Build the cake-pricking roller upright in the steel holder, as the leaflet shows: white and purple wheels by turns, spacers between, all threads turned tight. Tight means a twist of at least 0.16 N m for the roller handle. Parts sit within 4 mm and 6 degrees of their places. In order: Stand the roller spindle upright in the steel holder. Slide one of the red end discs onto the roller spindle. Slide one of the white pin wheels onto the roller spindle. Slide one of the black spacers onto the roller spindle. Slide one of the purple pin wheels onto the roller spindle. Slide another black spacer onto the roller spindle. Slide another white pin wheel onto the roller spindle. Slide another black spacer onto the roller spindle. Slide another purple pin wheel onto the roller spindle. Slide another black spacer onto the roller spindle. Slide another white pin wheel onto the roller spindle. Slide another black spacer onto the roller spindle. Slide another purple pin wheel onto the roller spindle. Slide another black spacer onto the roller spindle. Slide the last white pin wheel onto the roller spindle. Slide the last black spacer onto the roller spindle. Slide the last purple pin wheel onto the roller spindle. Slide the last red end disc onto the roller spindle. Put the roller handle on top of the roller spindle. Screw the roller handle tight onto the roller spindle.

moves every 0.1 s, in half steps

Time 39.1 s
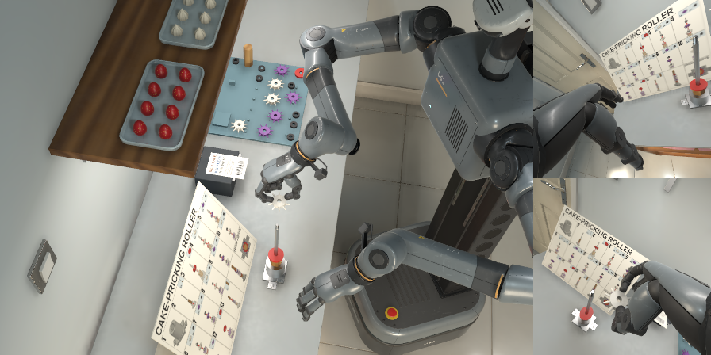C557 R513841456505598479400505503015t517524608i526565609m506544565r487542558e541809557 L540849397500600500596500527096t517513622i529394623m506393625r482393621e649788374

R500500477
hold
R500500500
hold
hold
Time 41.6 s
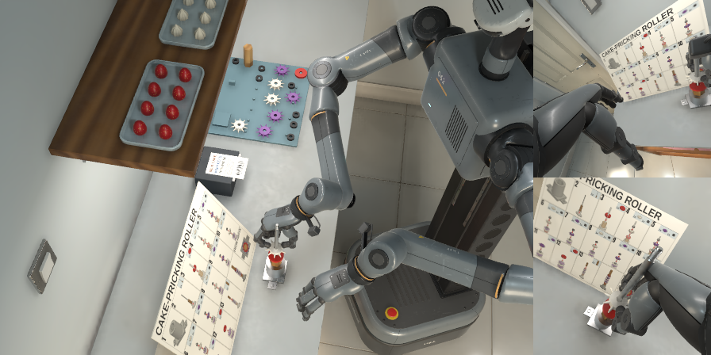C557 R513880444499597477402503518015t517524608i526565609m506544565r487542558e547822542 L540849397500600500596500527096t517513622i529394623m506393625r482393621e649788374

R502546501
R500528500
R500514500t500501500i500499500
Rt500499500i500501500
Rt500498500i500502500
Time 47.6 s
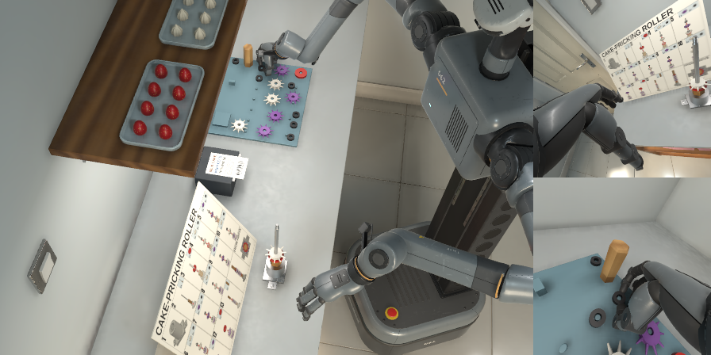C557 R506911632480597489475506597009t517528607i525563609m506543575r487540567e583797620 L540849397500600500596500527096t517513622i529394623m506393625r482393621e649788374

Rt500502500i500495500
Rt500500499i500499499
Rt501502499i500497498m500500497r500500498
Rt501503499r500500497
Rt501504499i500496499m500500497r500500497
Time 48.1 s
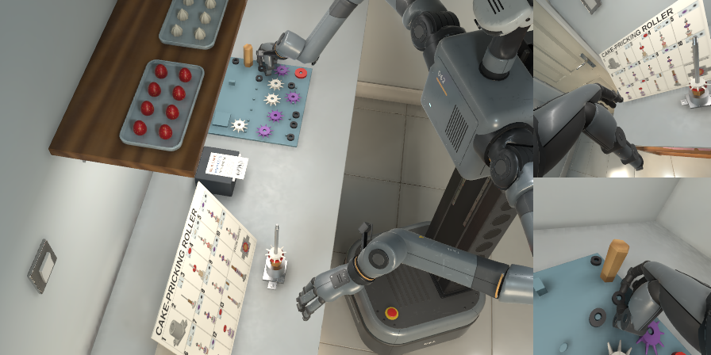C557 R506911632480597489475506597008t517529607i525562608m506544572r487540565e583797620 L540849397500600500596500527096t517513622i529394623m506393625r482393621e649788374

R500500497t500504499m500500497r500500497
R500490497m500500497r500500497
R500476497i500495499m500500497r500500497
R500452500t501503499i500497499m500500497r500500497
R501432496t501502499i500498499m500500497r500501498
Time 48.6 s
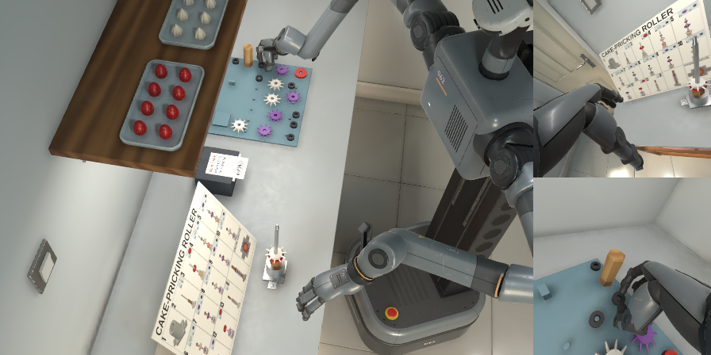C557 R506904632480597488475507597007t517529608i525561609m506544568r487540560e584793620 L540849397500600500596500527096t517513622i529394623m506393625r482393621e649788374

R499422472500494500500m500501499
R496424442500490500500r500501501
R495442416498486499500i500497499m500500501
R494460401500482497500t501503499
R493470395501482498500i500496499m500500499r500500499
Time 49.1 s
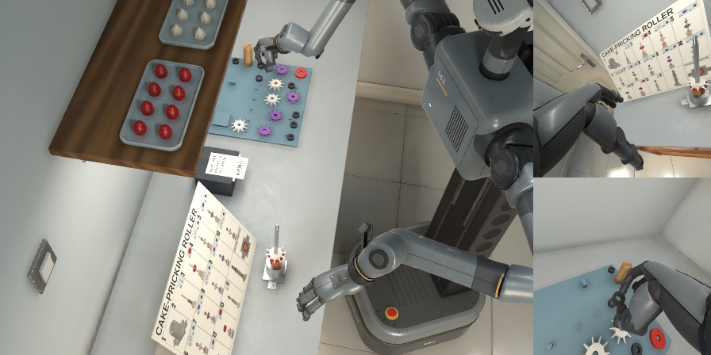C557 R504887612482597486464507593008t517529607i525561609m506544568r487541560e587780620 L540849397500600500596500527096t517513622i529394623m506393625r482393621e649788374

R491470391500482500500
R493470392500482500500i500496498
R494468391500480500500t501502499i500498499
R495470394498482499500m500500501r500500501
R493470392498482499500e476518492
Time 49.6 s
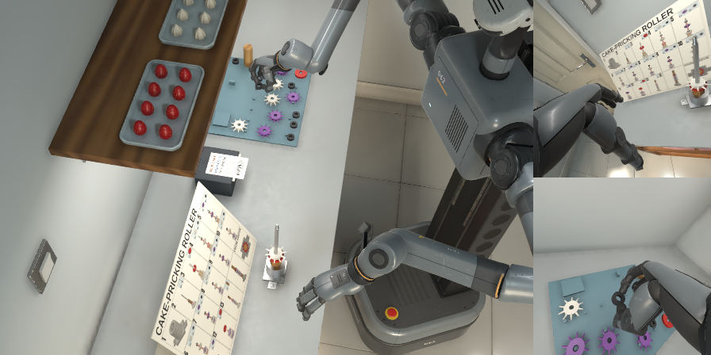C557 R503879583485597483449507586008t517529608i525561609m506544567r487541560e583783619 L540849397500600500596500527096t517513622i529394623m506393625r482393621e649788374

R495470394500482500500m500500502e471524488
R495470394500482500500e466526485
R496470392500482500500e462532484
R497468393500482500500
R502468394498480499500
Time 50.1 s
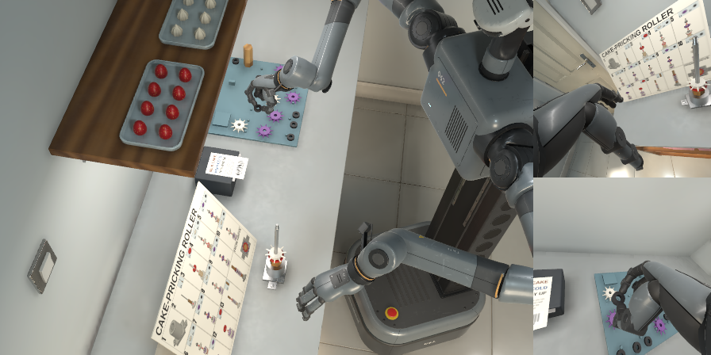C557 R502871553488598481435507576008t517529608i525561609m506544568r487541560e574791615 L540849397500600500596500527096t517513622i529394623m506393625r482393621e649788374

R503468392498480499500
R506470395500482500500
R510468393499482502500
R512468394499482502500e452526454
R515468394500482500500
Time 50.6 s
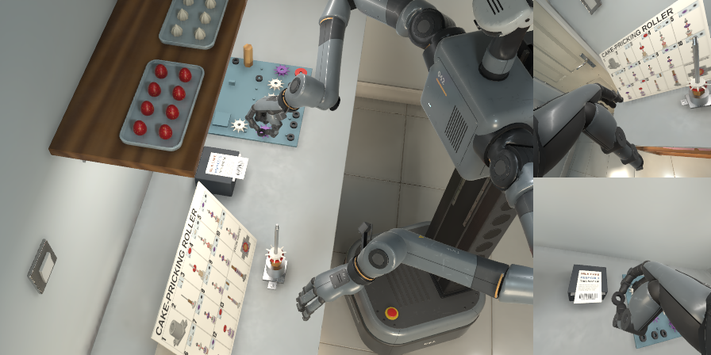C557 R504862524491597479423507563008t517529608i525561609m506544568r487541560e562801605 L540849397500600500596500527096t517513622i529394623m506393625r482393621e649788374

R516470395500480500500
R519470394498480499500
R519468397498482499500e454514431
R519468397500482500500e455508427
R519468394500482500500e459508422
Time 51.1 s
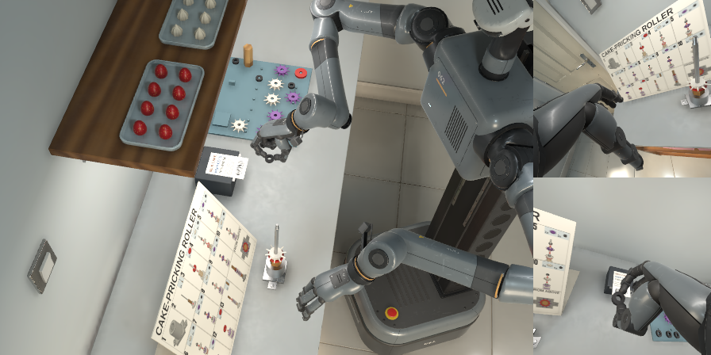C557 R510854496496597478413507548008t517529608i525561609m506544568r487541560e549806587 L540849397500600500596500527096t517513622i529394623m506393625r482393621e649789374

R520468393500480500500e463506415
R520468393500480500500e468498416
R521468396498482499500t500502499e473494412
R521468396497482500500t500503499i500497499m500500499e479494414
R518468399499482502500i500496498r500500499e485490414
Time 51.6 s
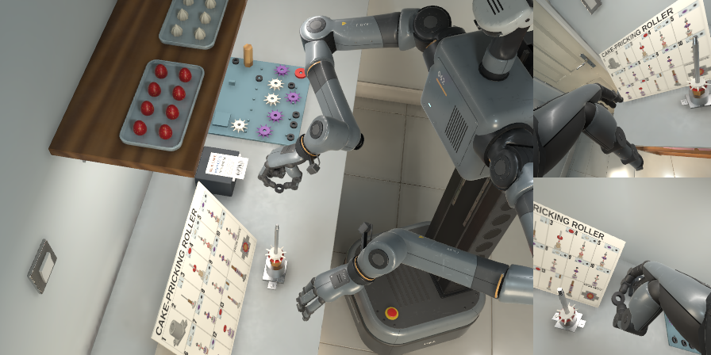C557 R515845467499597477406507532008t517529608i525561609m506544568r487541560e541806563 L540849397500600500596500527096t517513622i529394623m506393625r482393621e649788374

R510478410500486500500t501504499m500500498r500501498e490488420
R502486424498492499500t501504498m500500497e495488434
R494494441497496500500i500496498r500501498
R491500456499498502500t501505498i500495498m500501498
R492502477
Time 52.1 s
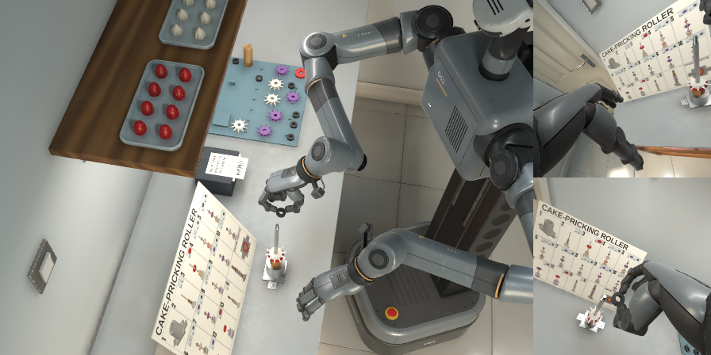C557 R515843449501598478404507527008t517529608i525561609m506545565r486543557e539803546 L540849397500600500596500527096t517513622i529394623m506393625r482393621e649788374

Rt501503499i500497499
Rm500499502r500499502
Rm500499503
Rm500499503r500499503
hold
